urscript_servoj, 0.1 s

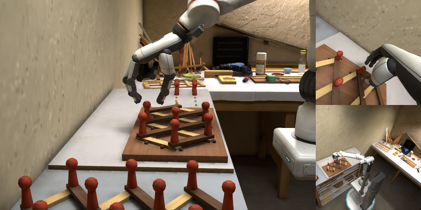R joints -23 2 107 -39 41 30, 627 197 116, 7 -2 -100, 100 0 7, 44, tips 22 34 177, 34 99 178, 9 100 177, -14 58 90, -31 56 80. Torso joints 401. Base. Camera 543 1244 363, 5 -97 -25, -100 -6 -1
servoj([-0.4085, 0.0320, 1.8705, -0.6775, 0.7227, 0.5261])
rq_move(173)
set_thumb([0.022, 0.034, 0.177])
set_index([0.034, 0.099, 0.178])
set_middle([0.009, 0.100, 0.177])
set_ring([-0.014, 0.058, 0.090])
set_little([-0.031, 0.056, 0.080])
set_torso([0.401])
set_base([0.000, 0.000, 0.0000])

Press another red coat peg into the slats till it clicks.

servoj([-0.3062, -0.0314, 1.9266, -0.5086, 0.6729, 0.2951])
rq_move(174)
set_middle([0.009, 0.099, 0.177])
set_ring([-0.014, 0.058, 0.092])
set_little([-0.030, 0.056, 0.081])
set_base([0.000, 0.000, 0.0002])
